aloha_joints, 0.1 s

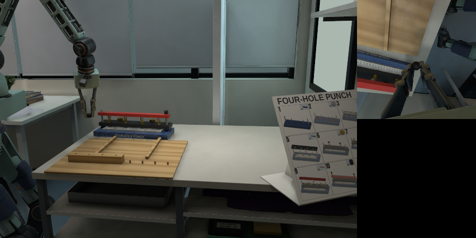R joints 4 23 2 125 21 39 53, 394 51 133, -8 24 -97, -96 -29 1, 17. Torso joints 391. Base. Camera 684 -1317 439, 6 97 -25, 100 -7 -2
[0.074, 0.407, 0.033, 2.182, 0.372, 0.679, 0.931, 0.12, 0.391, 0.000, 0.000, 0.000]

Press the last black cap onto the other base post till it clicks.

[-0.036, 0.408, 0.055, 2.128, 0.377, 0.697, 1.065, 0.00, 0.391, 0.000, 0.000, 0.000]
